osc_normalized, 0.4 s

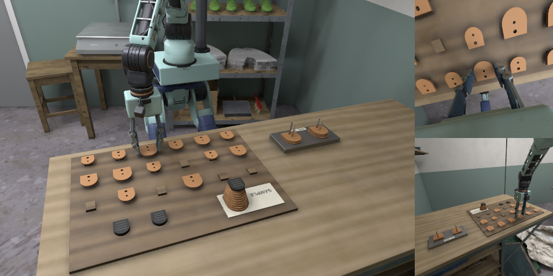R 512 -233 858, 0 0 -100, 1 -100 0, 53. Base. Camera 1287 -323 1407, -78 29 -56, 33 94 2

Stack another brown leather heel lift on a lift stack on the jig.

[0.004, 0.033, 0.218, 0.000, 0.000, 0.000, 0.34, 0.000, 0.000, 0.000]
